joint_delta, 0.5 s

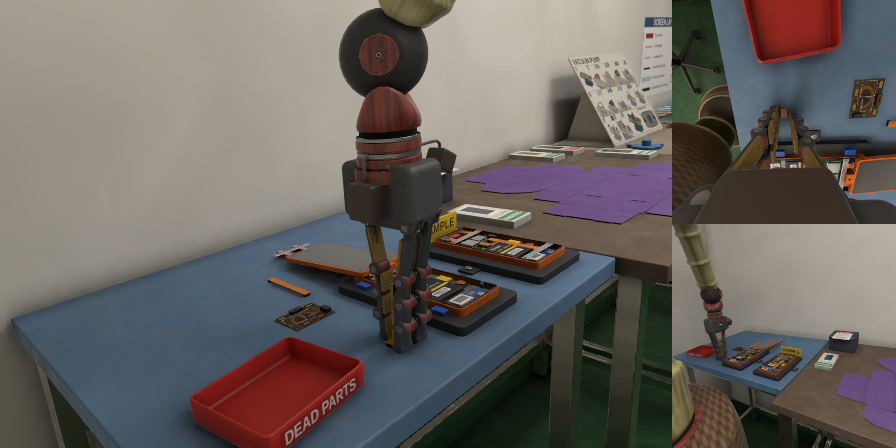R joints -59 15 29 104 0 32 -54, 291 425 820, 0 -1 -100, 92 39 0, 17. Torso joints 145. Base. Camera -174 650 1088, 91 -32 -28, -35 -93 -8

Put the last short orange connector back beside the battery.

R500500501500500499499490 B500500500
